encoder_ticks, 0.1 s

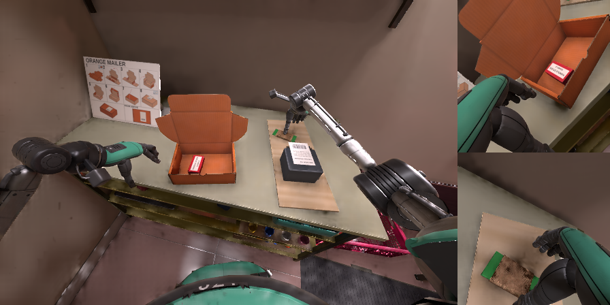R joints 52 34 -35 70 18 -77 53, 648 -361 77, 0 0 -100, 79 -61 0, 89, tips 15 -6 125, 21 99 125, 4 98 125, -13 99 122, -28 99 105. L joints 4 46 0 131 55 -75 -3, 420 211 129, 7 -4 -100, -82 57 -8, 87, tips 15 5 125, 21 -93 128, 4 -99 125, -12 -100 121, -27 -98 106. Torso joints 288. Base. Head -7 44. Camera 117 -10 521, 66 -9 -74, -12 -99 1
2639,2434,1653,2842,2257,1170,2656,89,15,-6,125,21,99,125,4,98,125,-13,99,122,-28,99,105,2095,2573,2043,3538,2675,1198,2015,87,15,5,125,21,-93,128,4,-99,125,-12,-100,121,-27,-98,106,288,0,0,2048,1969,2543

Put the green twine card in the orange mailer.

2630,2427,1648,2831,2237,1184,2676,89,15,-6,125,21,99,125,4,99,125,-13,99,122,-28,99,105,2094,2573,2044,3538,2676,1197,2015,87,15,5,125,21,-95,127,4,-99,125,-12,-100,121,-28,-99,105,288,0,0,2048,1970,2543
